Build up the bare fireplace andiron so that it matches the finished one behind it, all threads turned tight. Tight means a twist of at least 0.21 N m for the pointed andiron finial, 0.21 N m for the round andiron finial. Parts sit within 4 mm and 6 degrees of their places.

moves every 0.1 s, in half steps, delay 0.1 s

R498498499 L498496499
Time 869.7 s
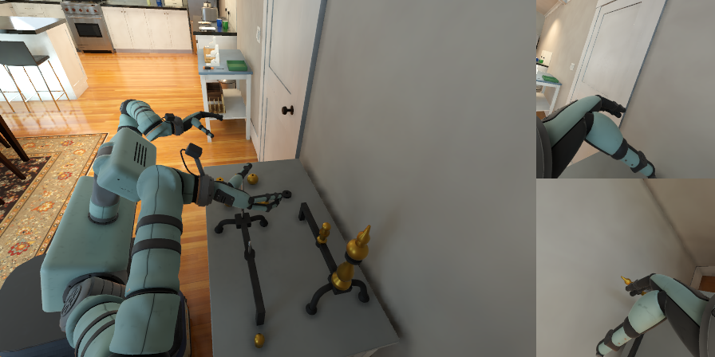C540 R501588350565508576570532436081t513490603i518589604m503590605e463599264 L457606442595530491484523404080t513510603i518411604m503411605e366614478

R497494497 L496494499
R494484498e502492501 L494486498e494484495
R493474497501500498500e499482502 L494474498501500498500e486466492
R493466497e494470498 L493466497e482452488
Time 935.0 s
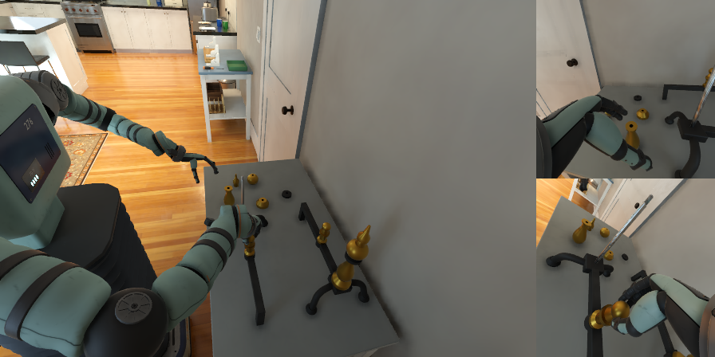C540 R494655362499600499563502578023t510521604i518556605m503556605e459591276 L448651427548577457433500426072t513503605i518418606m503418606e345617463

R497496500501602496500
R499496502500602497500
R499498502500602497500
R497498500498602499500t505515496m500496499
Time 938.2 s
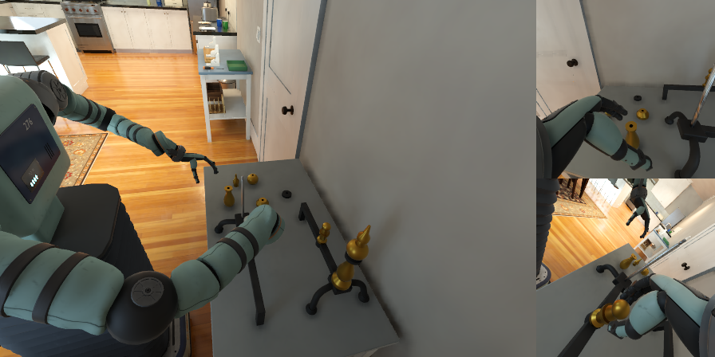C540 R494655361500600500454500589038t512514604i518564606m503565605e460593293 L448651427548577457433500426072t513503605i518418606m503418606e345617463

R496496502500458500500
R497496497498488499500
R498496496498498499500
R498496496t501500500
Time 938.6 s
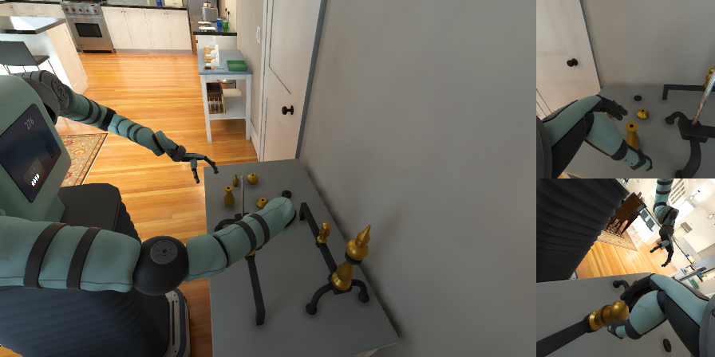C540 R494655362500600501431500572038t512514604i518564606m503565605e460593300 L448651427548577457433500426072t513503605i518418606m503418606e345617463

hold
Rt500505500i500494500m500495500
R498498499t500505500
R497498497500502500500i500494500m500495500
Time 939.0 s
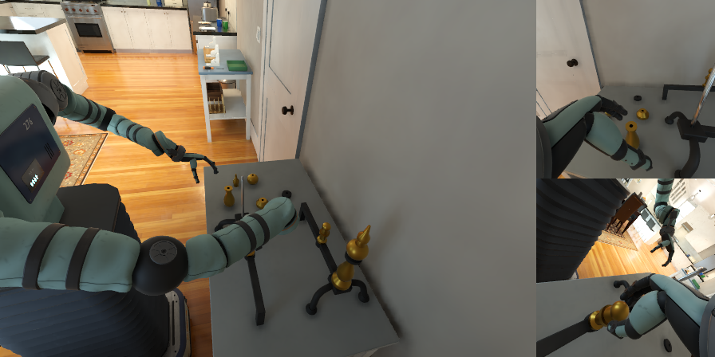C540 R494655361500600500430500572036t513515604i518563606m503564605e460593300 L448651427548577457433500426072t513503605i518418606m503418606e345617463

R497498497500504500500t500504500i500494500m500495500
R497496497500504500500t500499500i500494500m500495500
R497496497500504500500i500499499m500495500
R500498497500508500500m500495500
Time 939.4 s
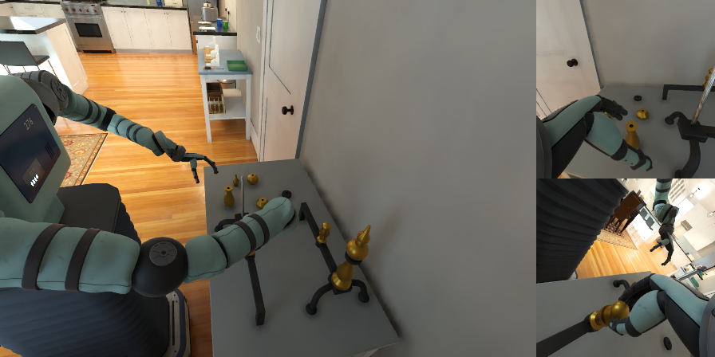C540 R494655362500600500432500573026t512518604i518557606m503557605e460593300 L448651427548577457433500426072t513503605i518418606m503418606e345617463

R500498497500516500500t501505500i499495499m500500499
R498496496500530500500t501511498i499490498m500498498
R498496496500550500500t501516497i499487497m500495498e502494443
R500498497501570498500t502516496i499487496m500494498
